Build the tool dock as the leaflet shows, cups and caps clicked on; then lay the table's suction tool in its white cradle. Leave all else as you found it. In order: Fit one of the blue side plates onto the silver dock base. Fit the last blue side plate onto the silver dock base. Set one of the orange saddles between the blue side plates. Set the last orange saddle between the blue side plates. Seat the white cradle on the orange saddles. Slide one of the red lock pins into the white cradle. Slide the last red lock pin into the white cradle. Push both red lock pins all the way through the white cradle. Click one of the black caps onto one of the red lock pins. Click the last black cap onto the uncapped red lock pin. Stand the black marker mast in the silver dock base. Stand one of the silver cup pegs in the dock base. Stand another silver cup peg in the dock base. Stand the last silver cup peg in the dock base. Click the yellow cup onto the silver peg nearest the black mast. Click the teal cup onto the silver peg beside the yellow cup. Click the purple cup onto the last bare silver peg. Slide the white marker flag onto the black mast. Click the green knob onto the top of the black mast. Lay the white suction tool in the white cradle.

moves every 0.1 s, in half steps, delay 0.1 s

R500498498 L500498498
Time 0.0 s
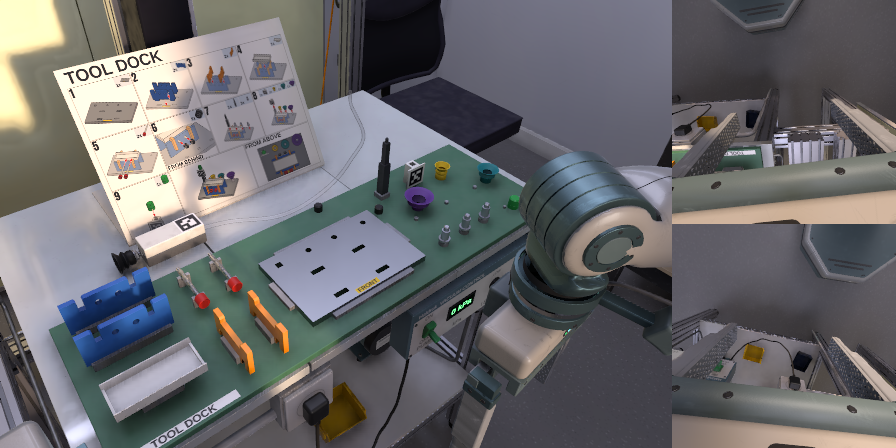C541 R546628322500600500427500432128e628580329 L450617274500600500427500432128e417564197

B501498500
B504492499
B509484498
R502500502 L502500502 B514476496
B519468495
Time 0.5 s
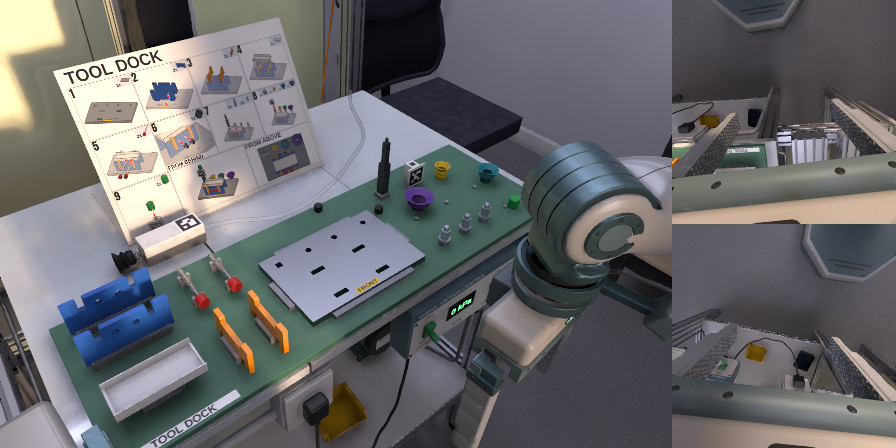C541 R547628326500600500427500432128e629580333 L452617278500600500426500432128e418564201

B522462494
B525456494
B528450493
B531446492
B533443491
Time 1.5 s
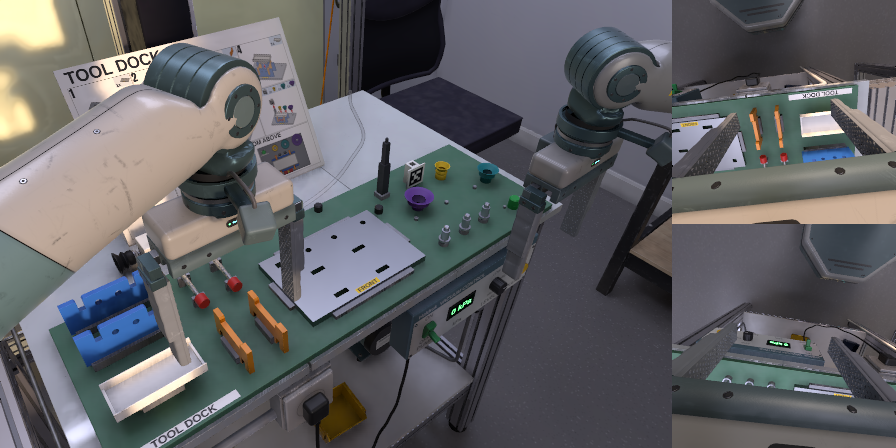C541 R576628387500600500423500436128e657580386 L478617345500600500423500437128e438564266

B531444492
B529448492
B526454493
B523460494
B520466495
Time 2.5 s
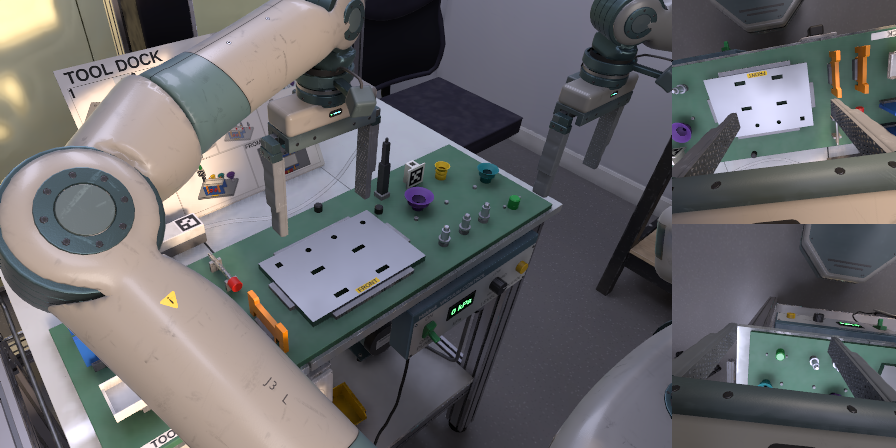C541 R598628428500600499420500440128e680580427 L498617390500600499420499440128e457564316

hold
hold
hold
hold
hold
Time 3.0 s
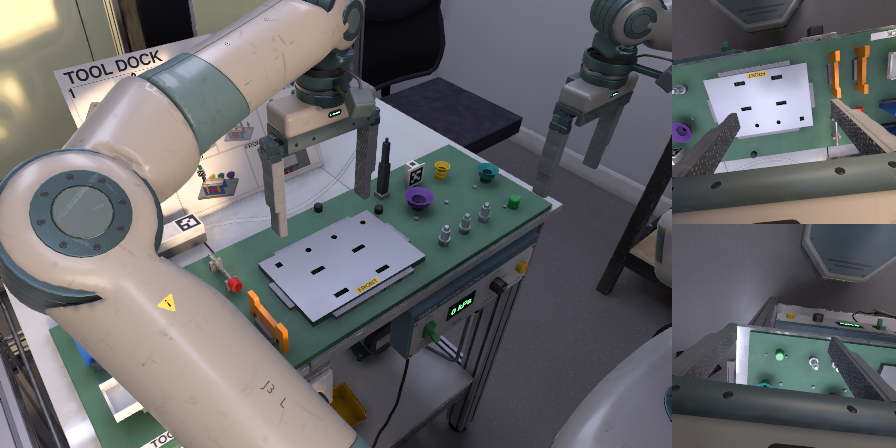C541 R598628428500600500420500440128e680580427 L498617390500600500420500440128e457564317

hold
hold
hold
R500492498500510500500 L475508506508510511460
R498488498500522500500 L449518513514520522460
R492480503500536500500 L430522520520528531460
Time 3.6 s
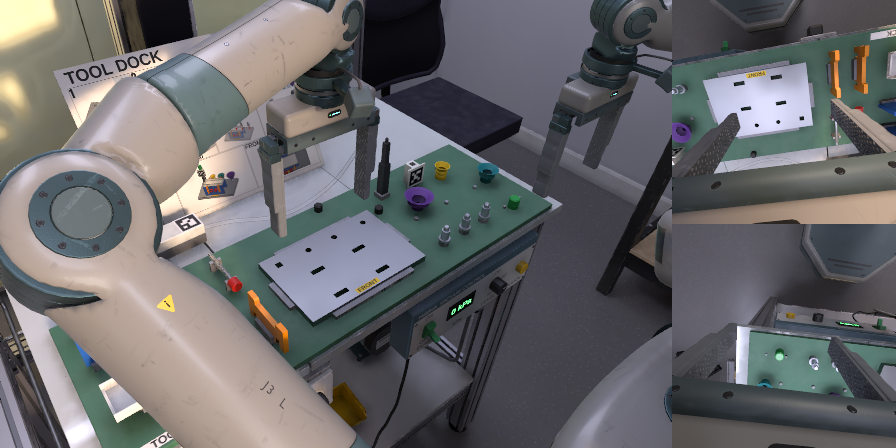C541 R597628428500600500420500440128e680580427 L497617390499600500420499441116e457564317

R487476508500544500500 L425520525522530533460
R482474513500548500500e481472493 L426516529522530535460
R477472520500550500500e476466492 L428510531522532535479
R472470525502550500500 L432504532523532537500
R465470530502550500500 L435498534523532537500e483506474
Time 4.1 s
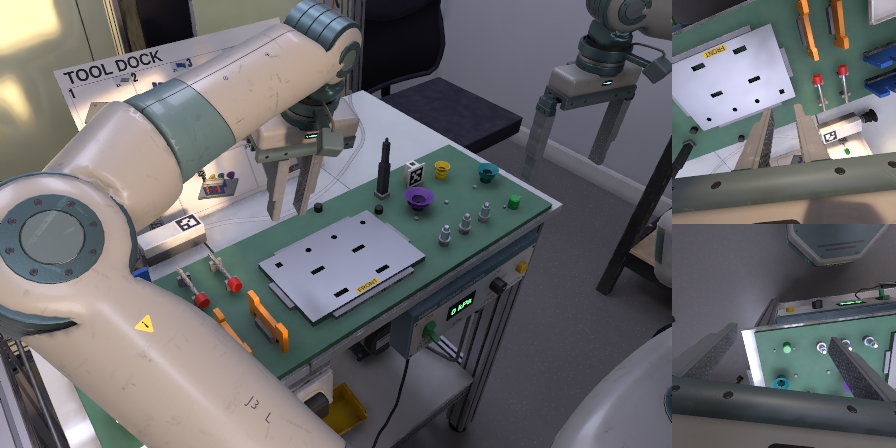C541 R595624430500600499406500465128e678576426 L483622396479596516411488457028e453566313

R458470538502550500500 L439494535522532535500e483506474
R453470543500550500500 L443488536522532535500
R453470543500550500500 L448482538522532535500
R454472540502550500500 L452478539523532537500
R456474540502550500500e447486513 L456474538523532537500
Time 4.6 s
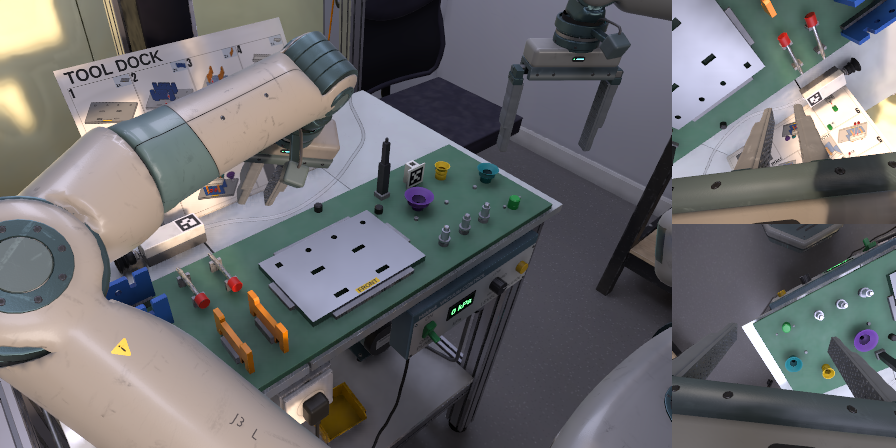C541 R587618438500600499400500499128e669568426 L471621403463586537408472474028e449568307

R456476540502550502500 L460470539523532537500
R453476543502550502500 L464466539523534537500
R449474545502552502500 L468464540520532535500
R451476545502552500500 L474460537521532537500
R454480540500550500500 L478456536521532537500e484514476
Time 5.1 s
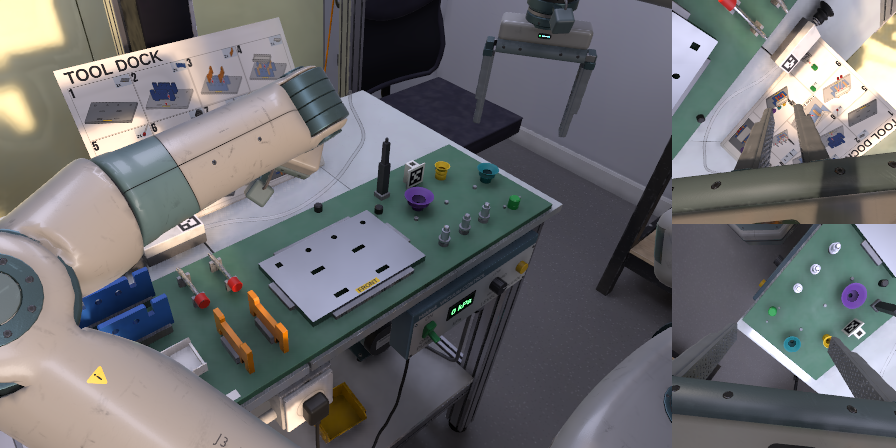C541 R578614447500600500406500533128e659564427 L463615412455568558413452489028e445571303

R461486535500550500500 L482454536521532537500e483516474
R469490530502550502500 L488452535521532537500e481518475
R477496522502548502500 L492452534521532537500e482520477
R482498515502546502500 L495452531519532537500
R489502508500540500500 L499452531519534537500
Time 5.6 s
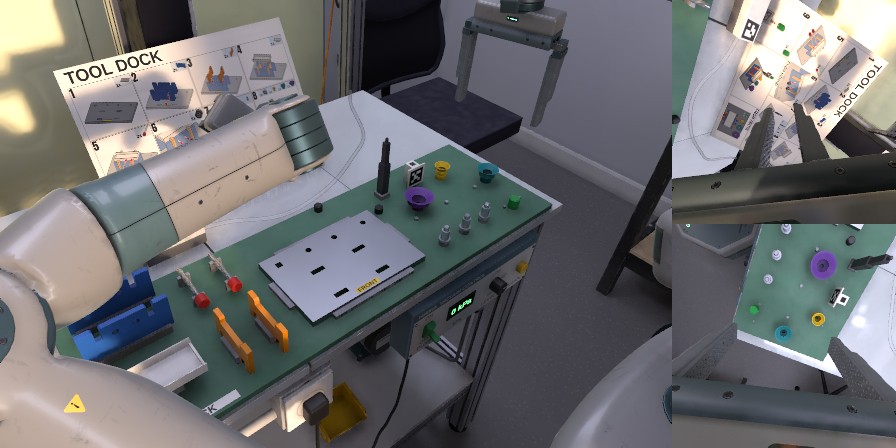C541 R570611454500600500423500564128e650560427 L460607420455548576426433498028e442574298

R492504503500532500500 L501452528517534538500
R498510500500522500500e495508509 L505452528517534538500
R500512500e498516514 L509452527517532538500
R502510500e500516514 L510454525517532538500
Re497510509 L514456524515534538500
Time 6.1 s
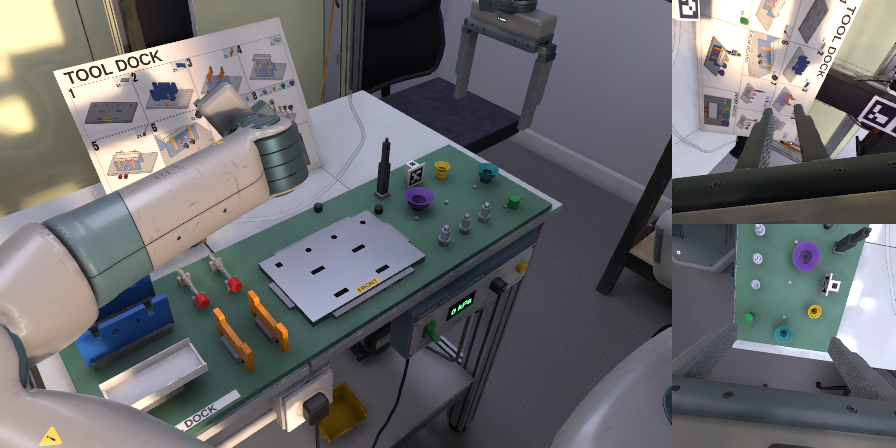C541 R569613456500600500438500578128e648560427 L460598426464528589446416504028e439578293

L514460520515534538500
L513464518513534538500
L513470516513534538500
L515472514511536539500
L514478512508536537500
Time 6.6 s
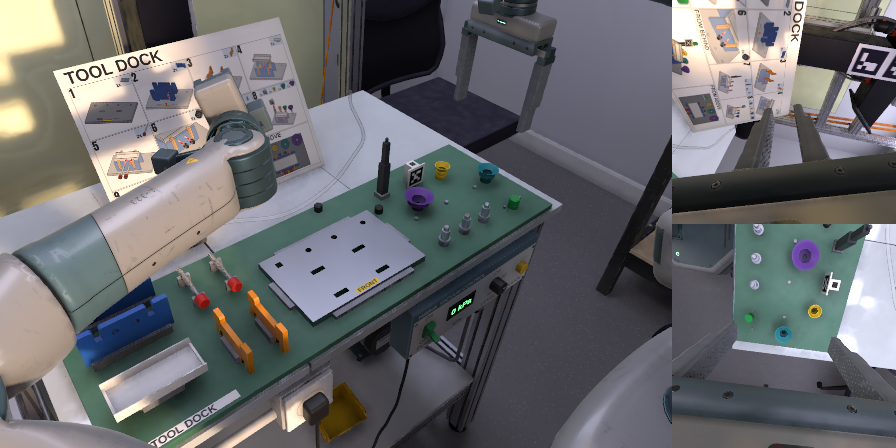C541 R569614456500600500438500579128e648561428 L462590430481512597470405506028e436583289

L514484508508536537500
L511490504507536537500
L509494503505536538500
L504500497505538538500
L501504492502538536500
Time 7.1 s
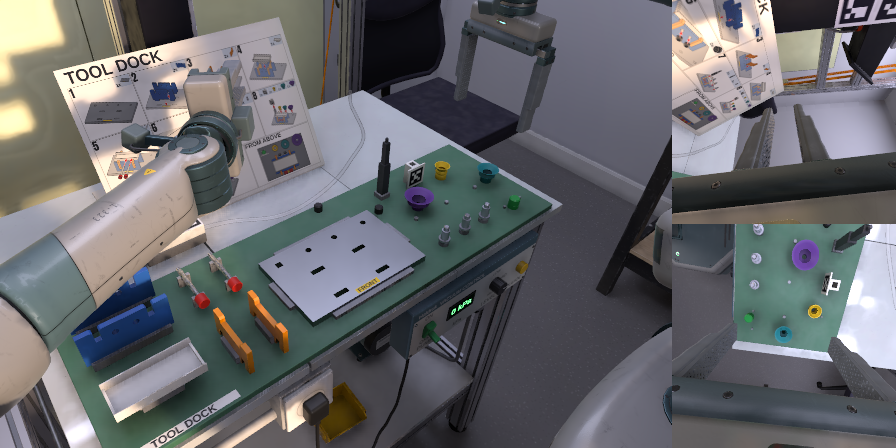C541 R569614456500600500438500579128e648561428 L465588433503505600497400505028e434586285

L500510486500538536500
L497512480498538537500
L494518475496538537500
L489522471494536538500
L486526464494536538500
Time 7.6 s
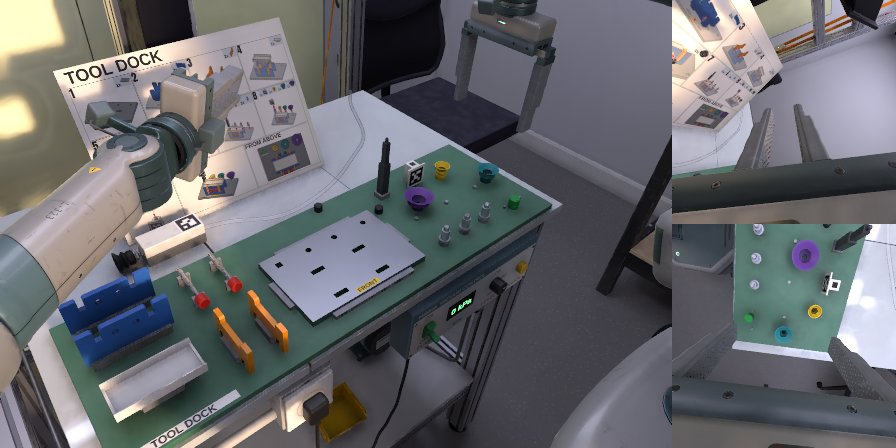C541 R569614456500600500438500579128e648561428 L464590431527508596523403501028e436581281

L485528458492536536500
L482530452492536536500
L481532447490536536500e500498502
L480532443490536538500e492512503
L477534439488536539500e489522504
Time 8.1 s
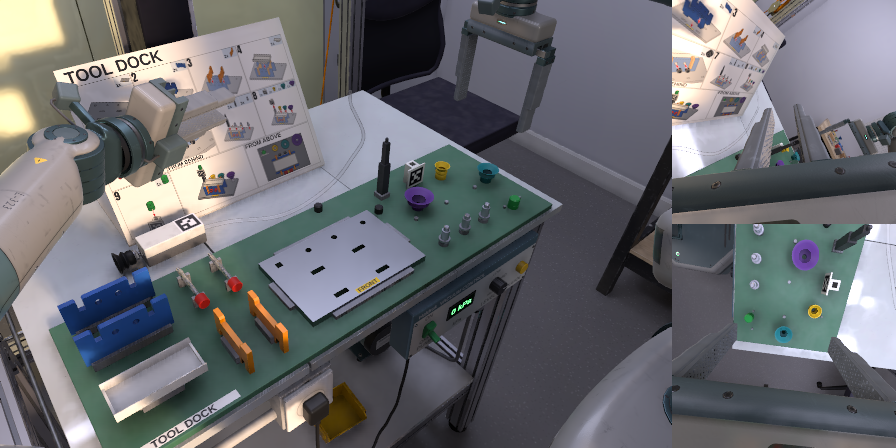C541 R569614456500600500438500579128e648561428 L461595423546521586546411497028e438576280

L475536437488534539500
L475536435488534539500e493516507
R502498498 L474536433488534539500e493514509
L476536433488534539500e496508511
L474536433486534539500
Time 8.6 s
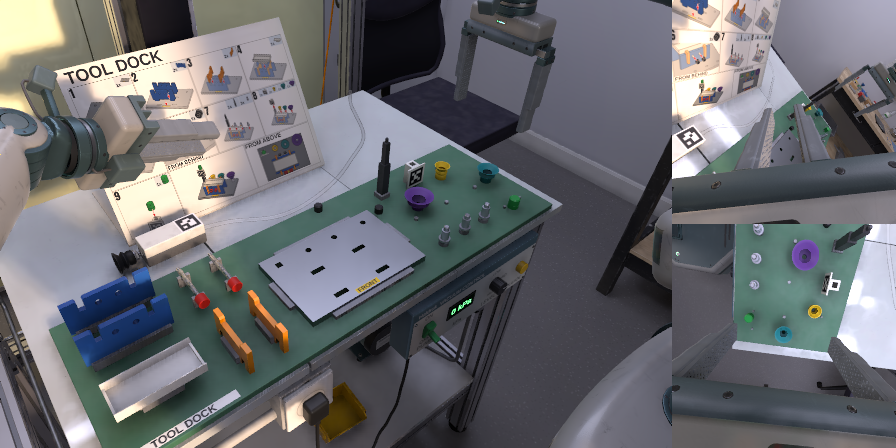C541 R569614456500600500438500579128e648562428 L456602411557540572566426488028e436579279

L474536433486532539500
L474534433486532539500
L473534436486532539500e501500516
L471532436486534539500e501500518
L469534438486534539500
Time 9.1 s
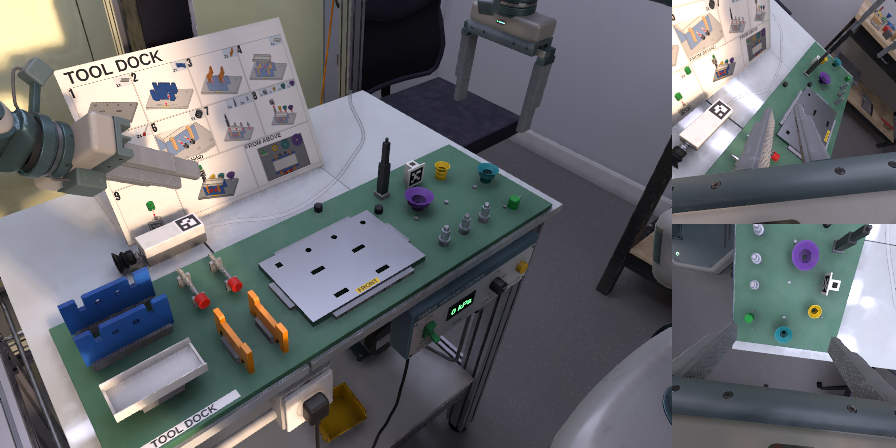C541 R569614456500600500438500579128e648561428 L450610398558561555580444477028e437579280

L469532440484534539500
L468530443484532539500
L468528445484532539500
L464526447486532539500
L463524452486534539500
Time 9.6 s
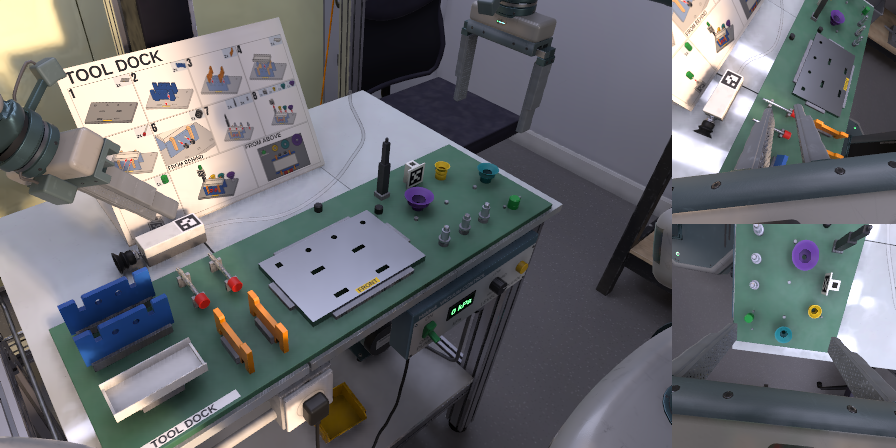C541 R569614456500600500438500579128e649561428 L443617387549579536585464463028e438577282

L462522454486534539500
L462518458484534539500
L461516462484534539500e519476525
L462512466486534539500e519474525
L460510468486534537500
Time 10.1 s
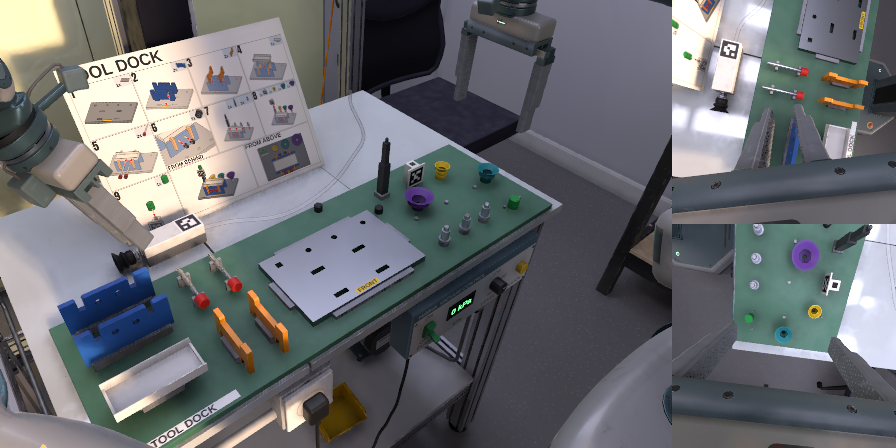C541 R569614456500600500438500579128e648561428 L436621378533593519582482445028e440573285

L459506473486536537500
L457504477486536537500
L458500481486536537500
L461502486488532535500
L468518493490524526500
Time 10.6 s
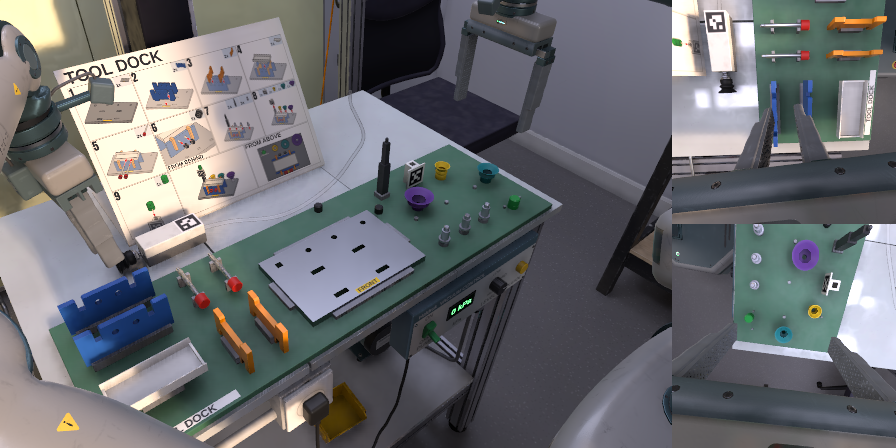C541 R569614456500600500438500579128e648561428 L427623373511599505569496428028e443569289

L480538499
L487554506e479534510
L491560508
L493554507
L497540505
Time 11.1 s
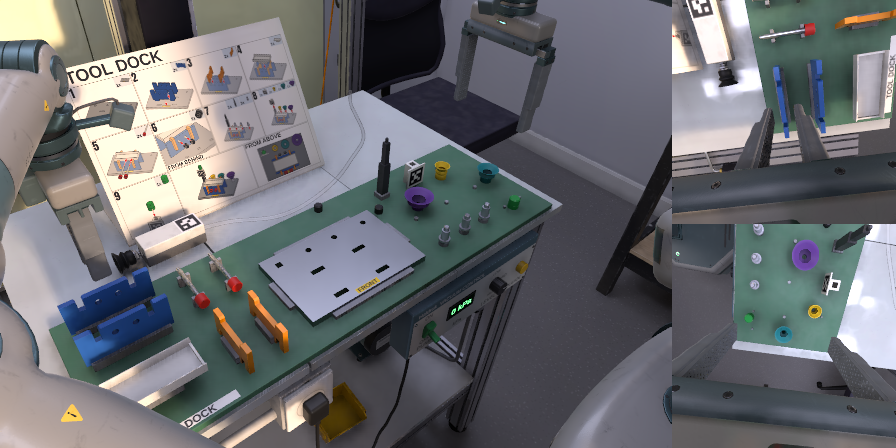C541 R569614456500600500438500579128e648561428 L422630373500600500561500421028e442572291

L498524502
hold
hold
hold
hold
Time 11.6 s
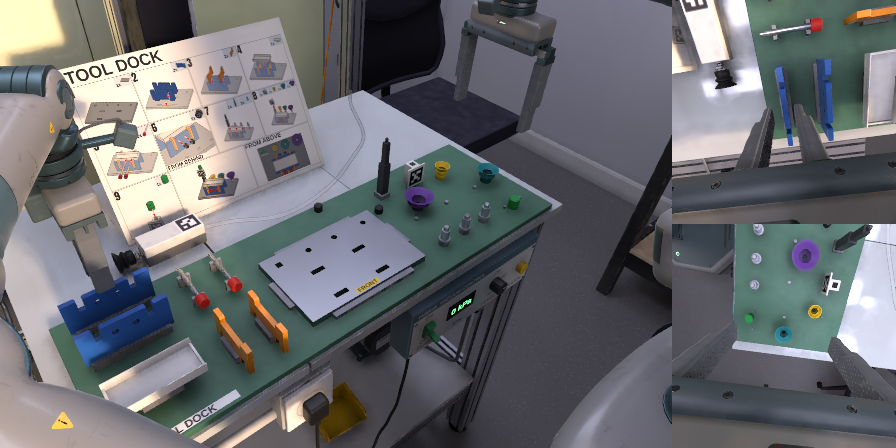C541 R569614456500600500438500579128e649561428 L422636374500600500561500421028e440574291

hold
hold
R502498498 L504498497
R503498495 L504496497
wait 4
L502516498
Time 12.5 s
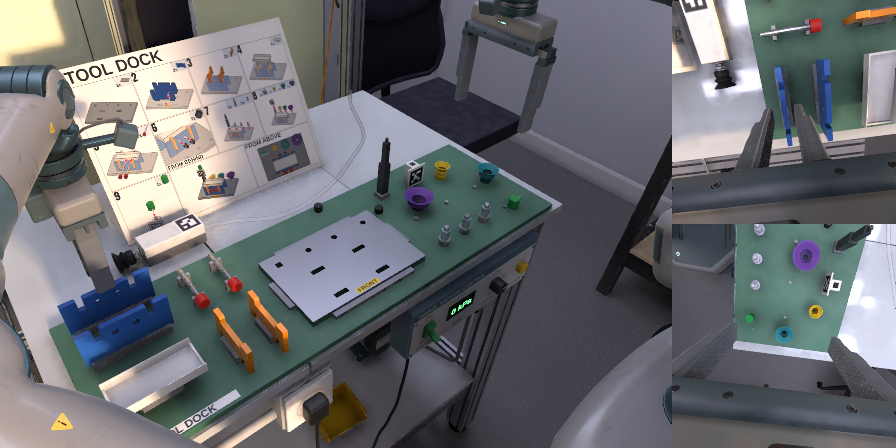C541 R569614455500600500438500579128e649561428 L422635374500600500561500421028e440574291

L501534496
L501550496
L501552496
L501544496
R502498500 L502532498
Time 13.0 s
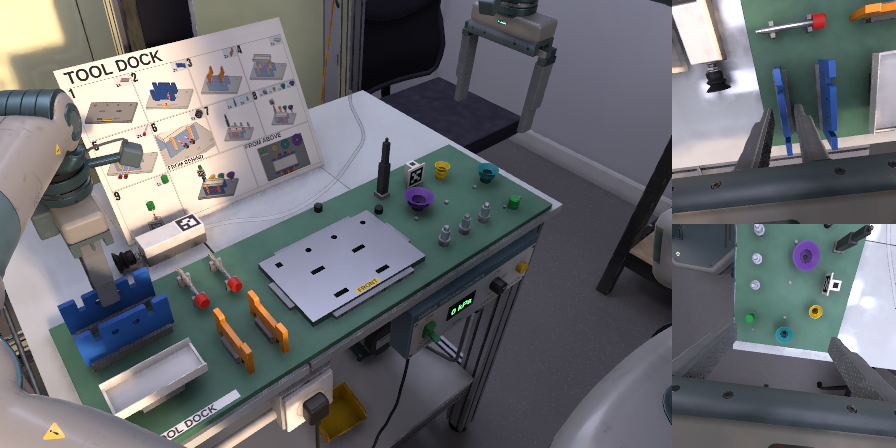C541 R569614455500600500438500579128e649561428 L422643374500600500561500421028e439577290

hold
L502508498
hold
hold
hold
L502498500500500500472
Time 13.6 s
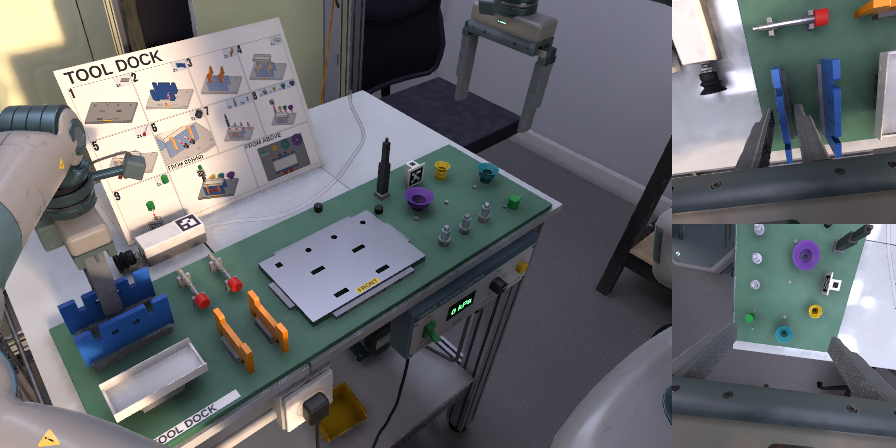C541 R569614456500600500438500579128e649561428 L422646374500600500561500421028e437579289

hold
hold
hold
L502488498
L502468498
